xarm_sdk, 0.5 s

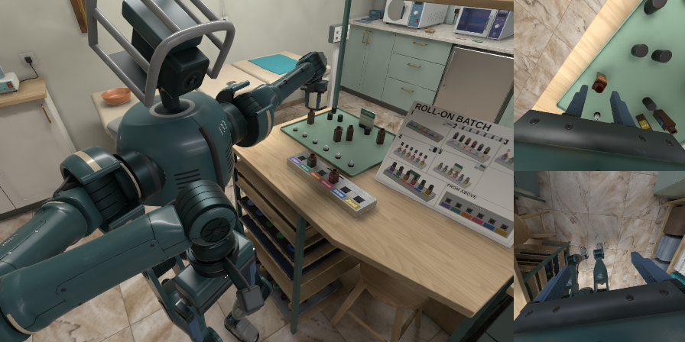R 366 -199 232, 0 0 -100, 0 -100 0, 110. L -59 796 101, -1 -2 -100, 99 17 -1, 42. Base. Camera 580 -347 685, -53 60 -60, 77 64 -4
right.set_servo_cartesian([365.9, -199.4, 231.7, -179.9, 0.0, 0.0])
right.set_gripper_position(850)
left.set_servo_cartesian([-58.5, 796.1, 101.5, -179.4, 0.9, 99.9])
left.set_gripper_position(323)
base.move(0.0, 0.0, 0.0)

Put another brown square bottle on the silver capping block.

right.set_servo_cartesian([365.7, -199.4, 231.8, -180.0, 0.0, 0.0])
left.set_servo_cartesian([-58.1, 798.8, 82.5, -180.3, 0.5, 84.8])
base.move(0.0, 0.1, 0.0)
